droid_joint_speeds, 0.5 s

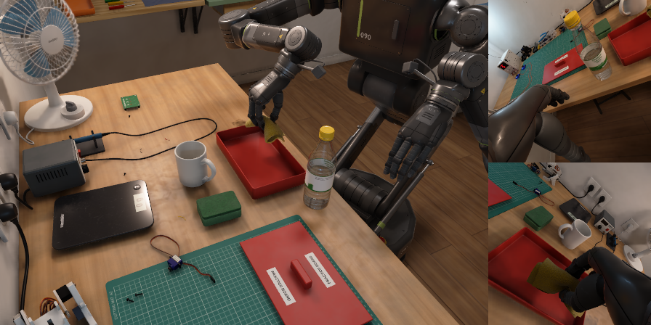R joints 80 23 -77 113 39 -106 92, 487 -53 109, 2 -1 -100, 97 -26 2, 11, tips 15 30 125, 23 55 125, 6 57 126, -10 41 64, -21 39 58. L joints 20 38 5 144 40 -112 29, 373 283 125, 0 0 -100, -100 0 0, 96, tips 15 12 123, 21 -106 124, 4 -106 125, -13 -107 122, -28 -104 102. Torso joints 211. Base. Camera 1092 549 677, -51 -58 -64, -75 66 0

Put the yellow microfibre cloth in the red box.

[-0.10, -0.25, -0.11, -0.51, -0.18, 0.35, -0.15, 0.92, 0.000, 0.000, 0.000, 0.000, 0.000, 0.000, 0.000, 0.000, 0.000, 0.000, 0.000, 0.000, 0.000, 0.000, 0.000, 0.00, 0.00, 0.00, 0.00, 0.00, 0.00, 0.00, 0.00, 0.000, 0.000, 0.000, 0.000, 0.000, 0.000, 0.000, 0.000, 0.000, 0.000, 0.000, 0.000, 0.000, 0.000, 0.000, 0.000, 0.000, 0.000, 0.000]
